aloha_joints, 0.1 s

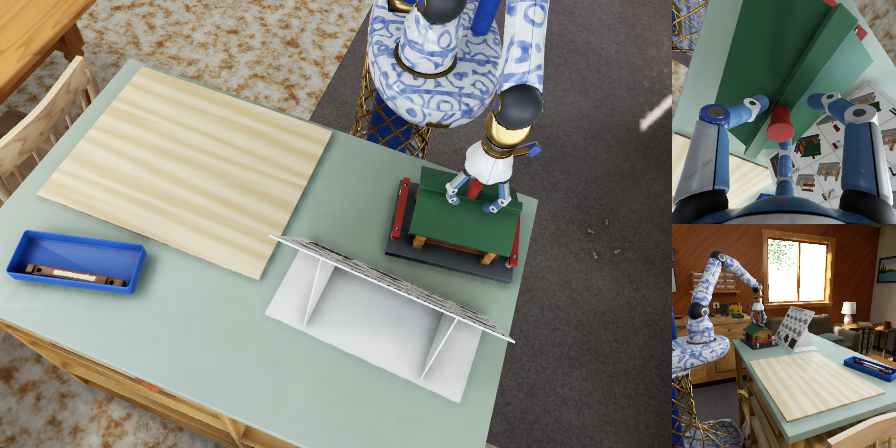R joints -21 24 -16 105 8 52 12, 502 67 163, 1 1 -100, 98 -18 1, 53, tips 0 -28 147, 31 21 146, -32 21 146. Torso joints 573. Base. Camera 1100 -248 1022, -51 4 -86, -4 100 7
[-0.371, 0.412, -0.278, 1.826, 0.147, 0.910, 0.205, 0.37, 0.000, -0.028, 0.147, 0.031, 0.021, 0.146, -0.032, 0.021, 0.146, 0.573, 0.000, 0.000, 0.000]

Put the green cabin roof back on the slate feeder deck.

[-0.374, 0.359, -0.286, 1.766, 0.123, 1.020, 0.220, 0.42, 0.000, -0.034, 0.147, 0.034, 0.020, 0.147, -0.034, 0.021, 0.147, 0.573, 0.000, 0.000, 0.000]
